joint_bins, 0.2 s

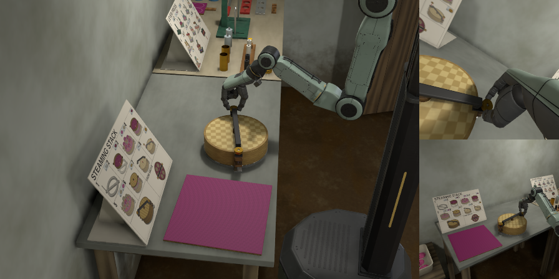R joints 6 -2 120 1 -81 -1, 544 -27 102, 0 0 -100, 100 -8 0, 12, tips 14 34 148, 23 77 150, 8 54 76, -14 52 67. Torso joints 698. Base. Camera 175 1644 1214, 22 -77 -60, -96 -27 0

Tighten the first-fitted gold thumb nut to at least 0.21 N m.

129 128 128 130 127 126 28 121 117 130 128 138 130 128 128 128 128 128 128 128 128 128 128
